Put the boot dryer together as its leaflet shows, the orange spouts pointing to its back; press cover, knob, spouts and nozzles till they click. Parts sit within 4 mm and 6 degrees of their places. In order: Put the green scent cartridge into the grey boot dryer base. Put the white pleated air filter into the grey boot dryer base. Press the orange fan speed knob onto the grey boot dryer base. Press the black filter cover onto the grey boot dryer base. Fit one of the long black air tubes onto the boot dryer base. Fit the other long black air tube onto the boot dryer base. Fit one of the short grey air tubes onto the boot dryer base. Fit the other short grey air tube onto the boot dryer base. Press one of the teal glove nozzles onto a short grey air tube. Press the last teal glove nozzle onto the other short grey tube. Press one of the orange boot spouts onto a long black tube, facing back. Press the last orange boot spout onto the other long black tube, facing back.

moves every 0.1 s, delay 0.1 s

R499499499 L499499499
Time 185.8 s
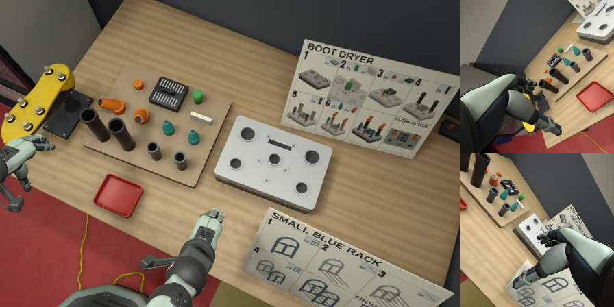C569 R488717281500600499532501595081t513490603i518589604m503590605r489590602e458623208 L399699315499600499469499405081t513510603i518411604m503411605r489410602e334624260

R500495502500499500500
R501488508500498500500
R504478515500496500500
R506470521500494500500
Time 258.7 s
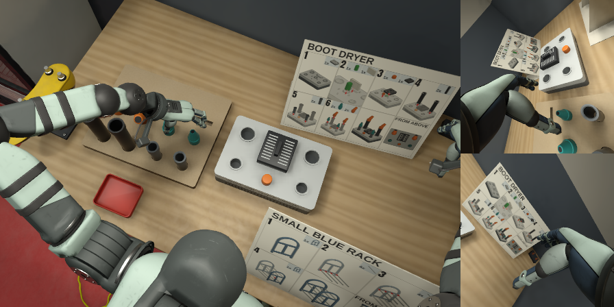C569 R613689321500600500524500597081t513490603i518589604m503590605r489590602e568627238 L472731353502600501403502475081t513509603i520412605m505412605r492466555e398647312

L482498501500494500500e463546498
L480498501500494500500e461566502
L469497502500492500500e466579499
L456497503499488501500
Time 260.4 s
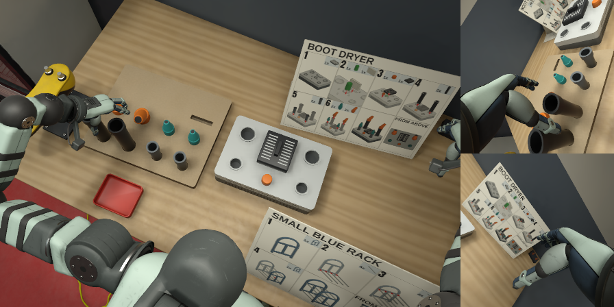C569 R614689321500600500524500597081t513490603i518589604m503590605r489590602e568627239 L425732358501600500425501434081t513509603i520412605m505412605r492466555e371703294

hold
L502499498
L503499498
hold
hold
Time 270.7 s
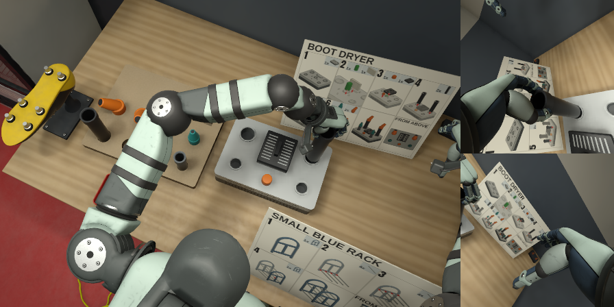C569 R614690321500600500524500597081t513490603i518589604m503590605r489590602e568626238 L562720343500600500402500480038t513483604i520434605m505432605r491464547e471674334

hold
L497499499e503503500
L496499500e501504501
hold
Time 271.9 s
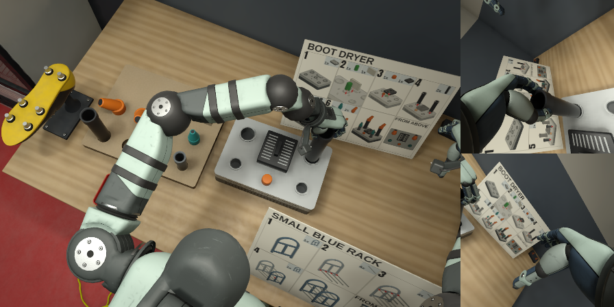C569 R614689321500600500524500597081t513490603i518589604m503590605r489590602e568626238 L562722343500600501402500480038t513483604i520434605m505432605r491464547e471675335

L500504499501500500500
L499504499
L498504499
L498505499
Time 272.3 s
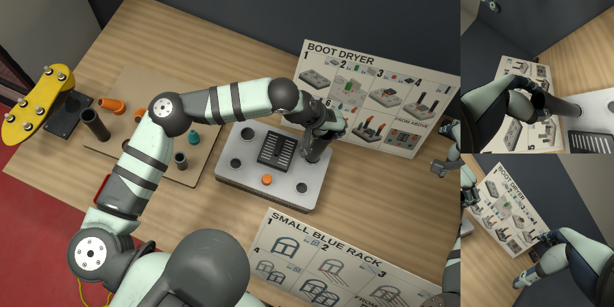C569 R614690321500600500524500597081t513490603i518589604m503590605r489590602e568626238 L562724343500600502402500480038t513483604i520434605m505432605r491464547e471676335

L498507500
L498511500
L498515499
L499517499
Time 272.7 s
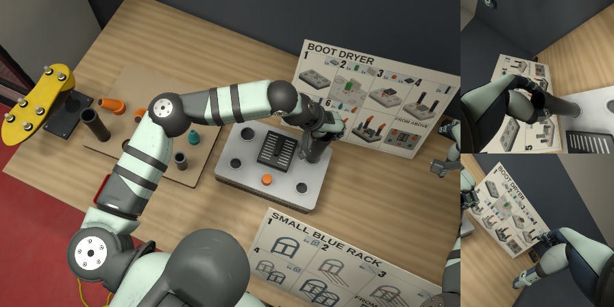C569 R614689321500600500524500597081t513490603i518589604m503590605r489590602e568626238 L562727343500600502402501480038t513483604i520434605m505432605r491464547e471678335

L499516499
L498509499
L498503499t501483496i499507499m500510497
L498502500t502481495i499508499m499511497
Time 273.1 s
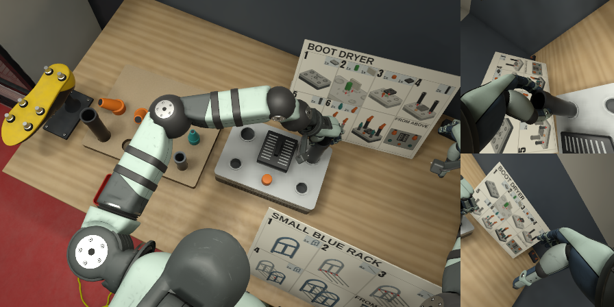C569 R614689321500600500524500597081t513490603i518589604m503590605r489590602e568626238 L562733343501600502402501480038t513483604i520434605m505432605r491464547e470681336

Lt502480495i499509499
Lt501484496i499507499m500509498
L498501500t500495499i500502500m501503500
L498500499t500501500i500499500m501500500
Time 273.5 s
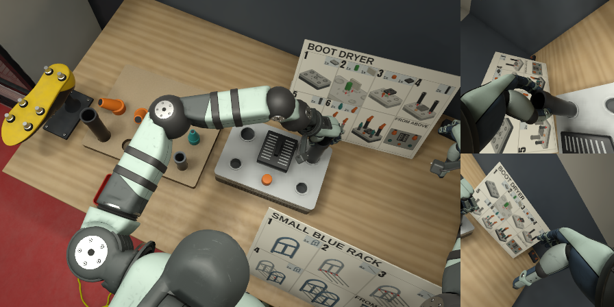C569 R614690321500600500524500597081t513490603i518589604m503590605r489590602e568626238 L562733343501600502402501480038t513483604i520433605m505432605r491464547e470681336

Lm500499500
L498499499t500501500i500499500m500499500
Li500499500m500499500
Lt500503500i500497500m500497500
Lt499509500i500493500m500493500r500501502
L498498500t499513500i500491500m500490500r501502505
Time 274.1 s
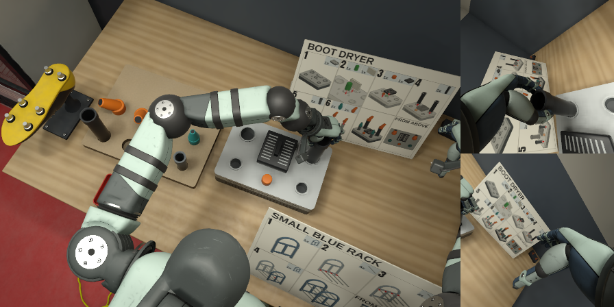C569 R614690321500600500524500597081t513490603i518589604m503590605r489590602e568626238 L562733343500600502402501480044t513486604i520430605m505428605r491464547e470681336

L498491499t500514500i500489500m500489500r501502506
L497482499t500512500i500491500m500489500r501501505
L491476500500499500500t500511500i500492500m500490500r500500504e496492500
L481475501t500509499i499494500
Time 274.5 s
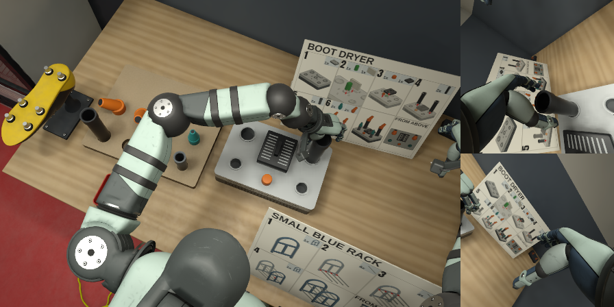C569 R614690321500600500524500597081t513490603i518589604m503590605r489590602e568626238 L561728343500600502402501480073t513502605i520418605m505415605r492466553e470679336

L466478503500497500500i500495499
L453482506500495500500r500500501
L447488507500495500500i500499500m500501500
L445493506500495500500e450494507
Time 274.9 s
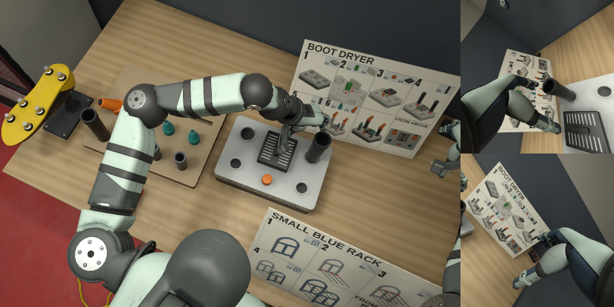C569 R614689321500600500524500597081t513490603i518589604m503590605r489590602e568626238 L546720345500600502403501475081t513509604i520414605m505410605r492466555e459676339

L445496506500495500500e449493503
L445497506499495500500e447493499
L445498506499495500500
L445500506499495500500
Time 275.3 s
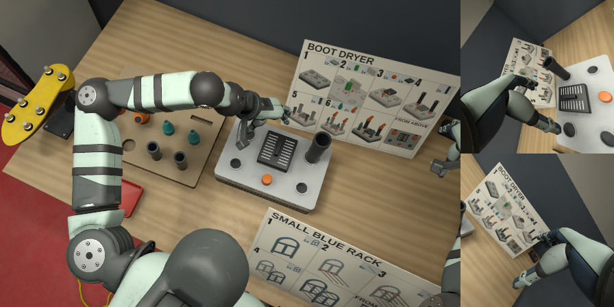C569 R614689321500600500524500597081t513490603i518589604m503590605r489590602e568627238 L523718348500600502405501468081t513509604i520412605m505411605r492466555e436673341

L445501507500495501500
L445502506500495501500e451502485
L445502506499495500500
L446502506499495500500
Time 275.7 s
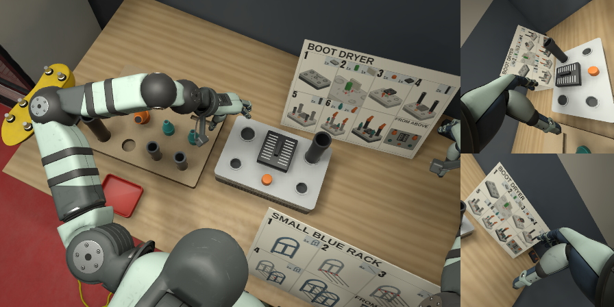C569 R614689321500600500524500597081t513490603i518589604m503590605r489590602e568627238 L500719352500600502408501461081t513509604i520412605m505411605r492466555e414674336

L446504506500495500500
L446505506500495500500
L446504506500495500500
L446504506500495501500
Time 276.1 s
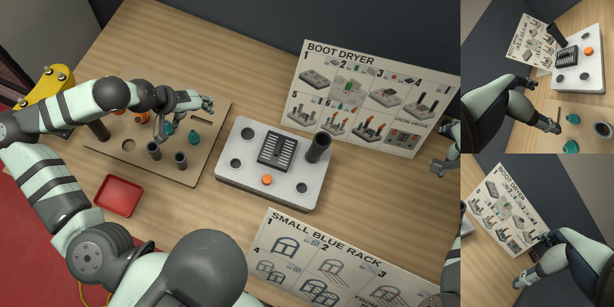C569 R614689321500600500524500597081t513490603i518589604m503590605r489590602e568627238 L477721355501600501411501454081t513509604i520412605m505411605r492466555e394679326

L446506506499494501500
L447506506499494500500
L446506506500495500500
L446506505500495500500
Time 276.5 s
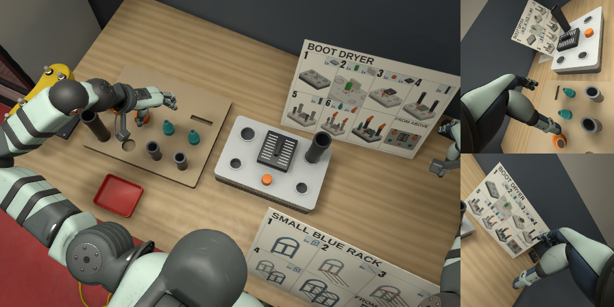C569 R614689321500600500524500597081t513490603i518589604m503590605r489590602e568627238 L454723358501600501415501447081t513509604i520412605m505411605r492466555e380686312

L447507505500495500500
L447507506500495501500e486509474
L447508506500495501500
L448509505499495501500
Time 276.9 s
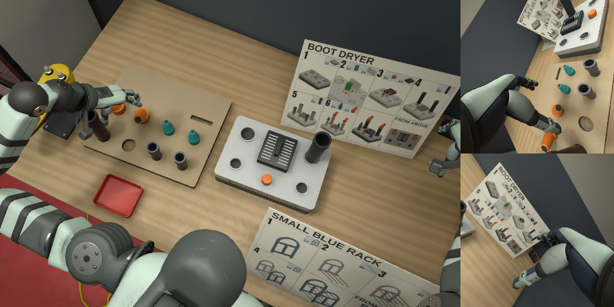C569 R614689321500600500524500597081t513490603i518589604m503590605r489590602e568627239 L430726361500600501420501441081t513509604i520412605m505411605r492466555e373692300

L450509505500495500500
L454509505500495500500e495498483
L465509503500496500500e495493487
L478507501
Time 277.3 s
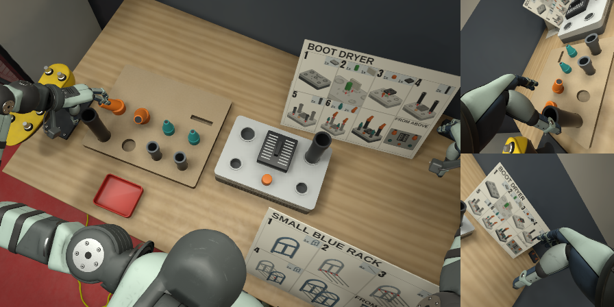C569 R613689321500600500524500597081t513490603i518589604m503590605r489590602e568627239 L410731364501600500424501435081t513509604i520412605m505411605r492466555e369693291

L490503500
hold
hold
hold
hold
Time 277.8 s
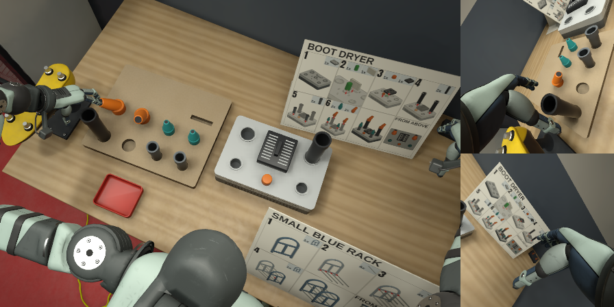C569 R614689321500600500524500597081t513490603i518589604m503590605r489590602e568627239 L406732365501600500425501434081t513509604i520412605m505411605r492466555e369692289

hold
L502499499
L503499499
L503499498
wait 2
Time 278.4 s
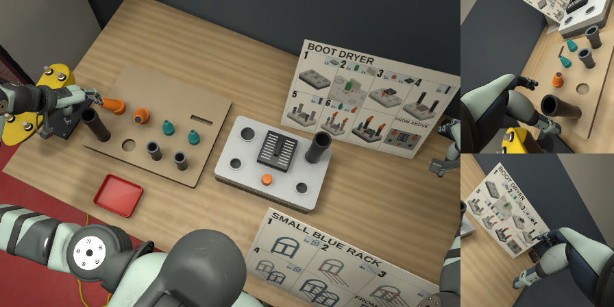C569 R614689321500600500524500597081t513490603i518589604m503590605r489590602e568627239 L406732365501600500425500434081t513509604i520412605m505411605r492466555e369692289

hold
Le499495499
L500498499e499489497
L500499499500499501500e499486496
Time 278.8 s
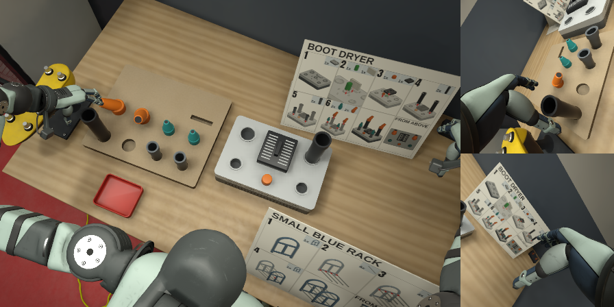C569 R614689321500600500524500597081t513490603i518589604m503590605r489590602e568627239 L406732365501600500425501434081t513509604i520412605m505411605r492466555e369691289

Le500484496
Le500482495
L500498499e501482496
Le502481497
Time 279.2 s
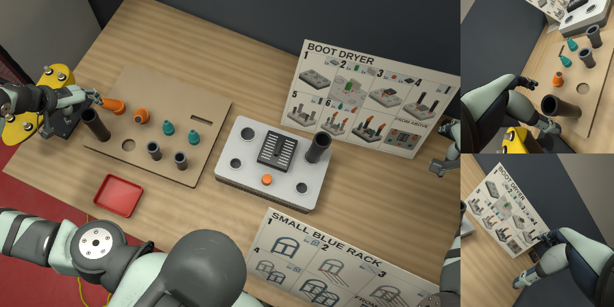C569 R614689321500600500524500597081t513490603i518589604m503590605r489590602e568627239 L406733365500600500425500434081t513509604i520412605m505411605r492466555e368684287

Le502480496
L501499499e503478496
Le505477498
Le506476498
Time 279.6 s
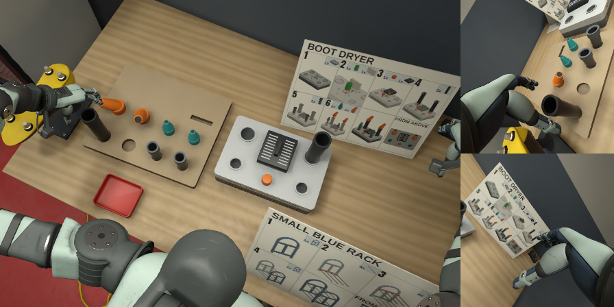C569 R614689321500600500524500597081t513490603i518589604m503590605r489590602e568627239 L406732365500600500425500434081t513509604i520412605m505411605r492466555e369676285

L501498499501501500500e507475498
Le509474500
Le511474501
Le512475503
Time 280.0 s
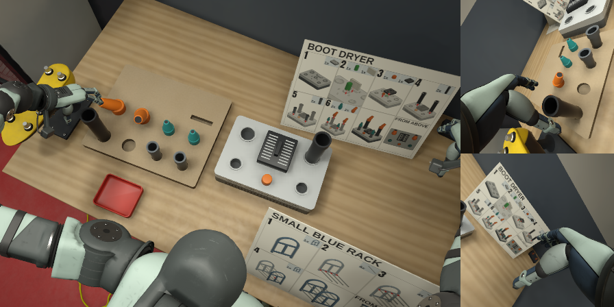C569 R614689321500600500524500597081t513490603i518589604m503590605r489590602e568627239 L406732365500600500425500434081t513509604i520412605m505411605r492466555e373665284

Le513476504
Le515476506
Le516477508
L501499499e517478510
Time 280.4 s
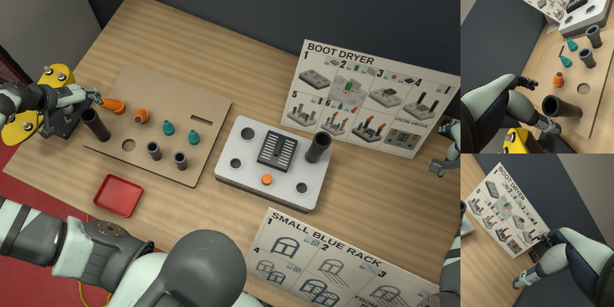C569 R614689321500600500524500597081t513490603i518589604m503590605r489590602e568627239 L406732365500600500425500434081t513509604i520412605m505411605r492466555e378654286

Le518480511
Le520482512
Le520483514
L501499499e518487513
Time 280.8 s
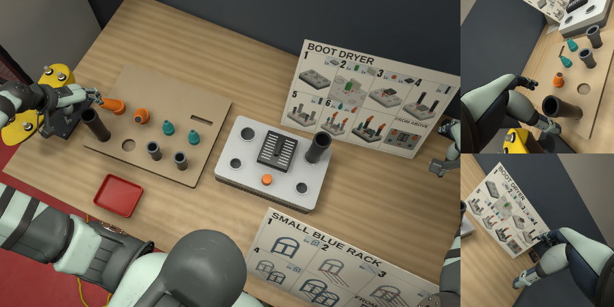C569 R614689321500600500524500597081t513490603i518589604m503590605r489590602e568627239 L406732365501600500425500434081t513509604i520412605m505411605r492466555e386645290

hold
hold
hold
hold
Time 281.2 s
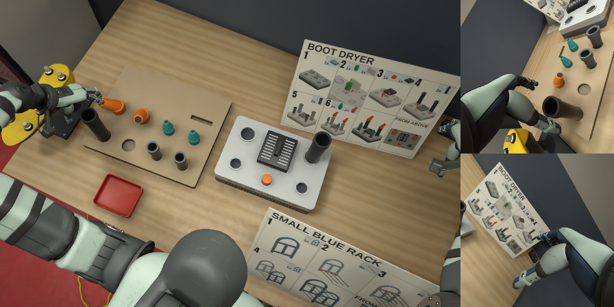C569 R614689321500600500524500597081t513490603i518589604m503590605r489590602e568627239 L407732365501600500425501434081t513509604i520412605m505411605r492466555e391641293

hold
L500505499t500493501i500505501m500504500
L499511499t500490501i500508501m500507500
L498515500t500487501i500511500m500510500
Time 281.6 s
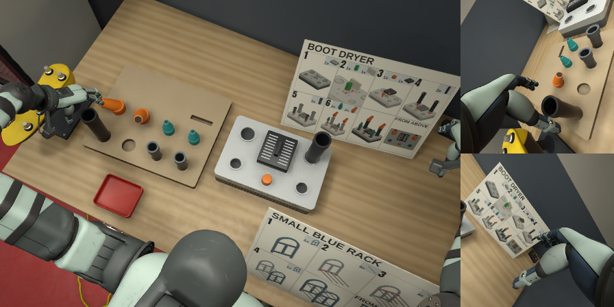C569 R614689321500600500524500597081t513490603i518589604m503590605r489590602e568627239 L406734365501600500425501434079t513506604i520415605m505413605r492466555e390642293

L497516500t500488500i500510500m500511500
L498515499t500489500i500510500m500511500
L500512499t500489500i500510500m500511500
L501507499t500494500i500511500m500511500
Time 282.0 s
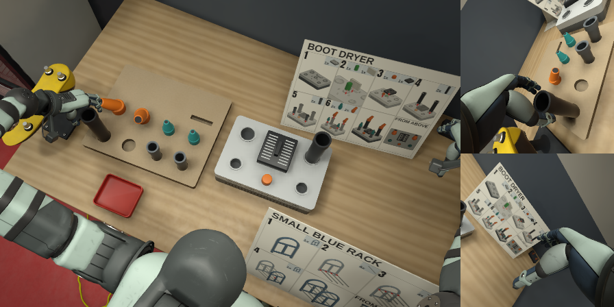C569 R614689321500600500524500597081t513490603i518589604m503590605r489590602e568627239 L406741365501600500425501434052t513492605i520428606m505426605r492466555e388646296

Lt500495500i500504500m500505500
Lt500497500i500504500m500505500
Lt500494499i500503499m500503499
Lt502478495i499512498m500511497r500500498
Lt503464487i498518495m500517494
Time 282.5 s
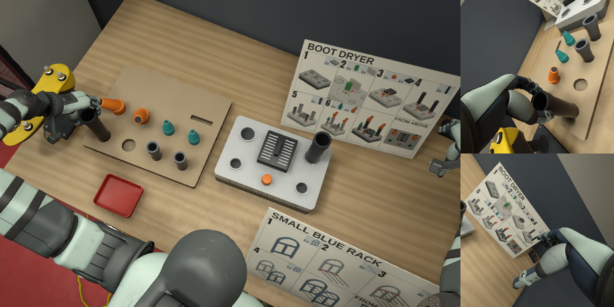C569 R614689321500600500524500597081t513490603i518589604m503590605r489590602e568627239 L406742365501600500425501434040t513487605i520435605m505434605r492466555e388647297

Lt504463486i498519495m499518494r500500497
Lt503465487i498519495m499519494
Lt502471491i499517497m500517496r500500498
Lt502475493i499514497m500514496r500500498e494504497
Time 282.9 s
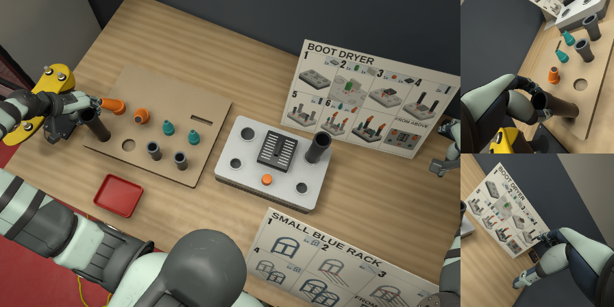C569 R614689321500600500524500597081t513490603i518589604m503590605r489590602e568627239 L406742365501600500425501434037t513485604i520436605m504434605r492466552e388647297

Lt501481495i499511498m500511497r500500498e488509491
L499499498t501486497i498508499m500508498r500500498e485513489
Lt500489498i499506499m500506499r500500498e484515489
Lt500491499i499505499m500505499r500500498e485517490
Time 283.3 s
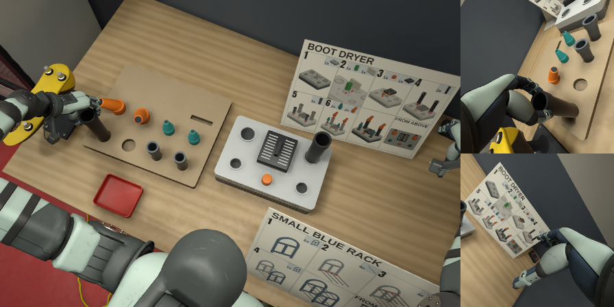C569 R614689321500600500524500597081t513490603i518589604m503590605r489590602e568627239 L406742365501600500425501434038t513486604i520436605m505435605r492466550e384650294

Lr500499498e486518491
Lt501485498i499507499m500507499e487519492
Lt502478496i499510499m500510498e488518494
Lt502476494i499511498m500511497r500499499e489519495
